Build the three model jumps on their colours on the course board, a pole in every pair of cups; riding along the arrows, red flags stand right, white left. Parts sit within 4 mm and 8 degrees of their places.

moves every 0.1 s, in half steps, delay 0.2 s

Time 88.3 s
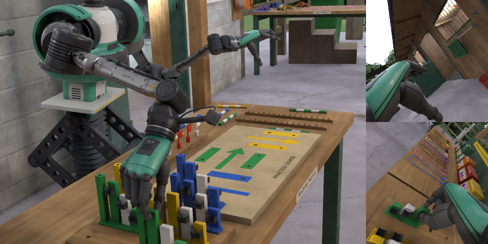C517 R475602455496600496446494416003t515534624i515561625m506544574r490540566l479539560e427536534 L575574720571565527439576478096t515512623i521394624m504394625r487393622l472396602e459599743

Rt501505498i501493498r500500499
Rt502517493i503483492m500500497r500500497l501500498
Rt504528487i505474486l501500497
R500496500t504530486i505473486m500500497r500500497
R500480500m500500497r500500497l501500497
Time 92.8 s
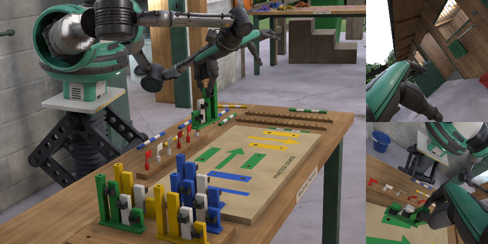C517 R508585591494600501420495559000t516537624i517557625m506545563r490543556l478541551e457523553 L575574720571565527439576478096t515512623i521394624m504394625r487393622l472396602e459599743

R501548502
R501522502501498497500
R500506500t506529486
hold
hold
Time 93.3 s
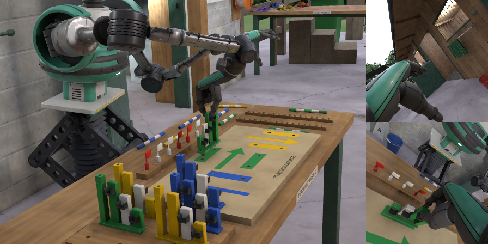C517 R508596592494600501415495553000t516537624i517557625m506545563r490543556l478541551e460528554 L575574720571565527439576478096t515512623i521394624m504394625r487393622l472396602e460599743

hold
hold
hold
R497498499
hold
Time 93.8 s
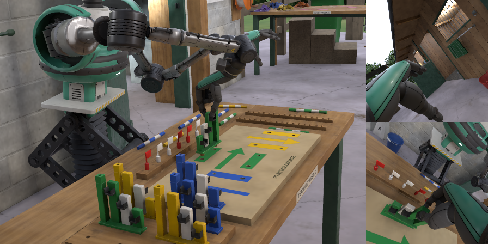C517 R508596592495600501416495553000t517537624i517557625m506545563r490543556l478541551e460528554 L575574720571565527439576478096t515512623i521394624m504394625r487393622l472396602e460599743

hold
hold
R497504499500496500500
R496508500500492500500
R496510500500492500500
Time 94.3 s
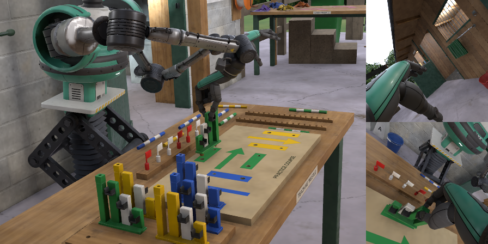C517 R508597591495600501415495552000t517537624i517557625m506545563r490543556l478541551e460528554 L575574720571565527439576478096t515512623i521394624m504394625r487393622l472396602e460599743

R498508501
R499508503
R499510503t503528487i504474487
R500514500
R499518498
